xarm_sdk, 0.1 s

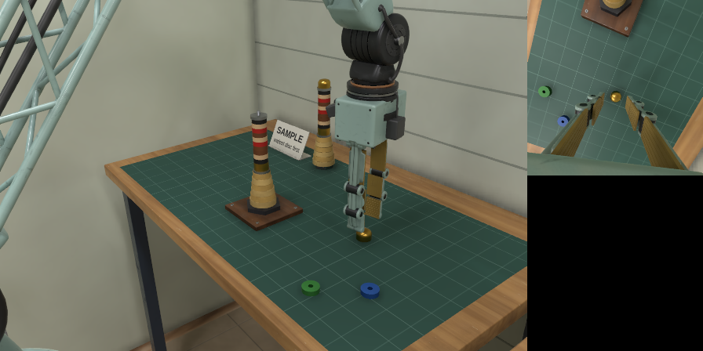R 88 -707 862, 0 1 -100, 24 -97 -1, 55. Camera -501 -74 1343, 75 -50 -42, -57 -82 -4
arm.set_servo_cartesian([88.5, -706.6, 862.4, -179.7, -0.2, 13.9])
arm.set_gripper_position(267)

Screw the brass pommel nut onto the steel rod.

arm.set_servo_cartesian([88.8, -706.5, 862.3, -179.8, 0.0, 13.7])
